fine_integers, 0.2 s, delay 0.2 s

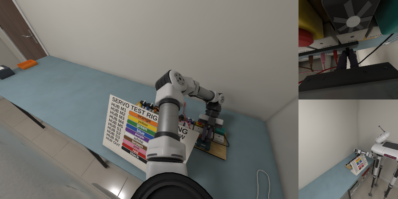R 637 -104 56, -79 -6 -61, 6 -100 1, 10. Base. Camera 243 36 644, 63 31 -71, 44 -90 0
63651,-10411,5567,27860,791,-13638,1041,0,0,0

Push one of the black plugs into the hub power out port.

63643,-10410,5569,27872,793,-13616,2541,-6,5,-1
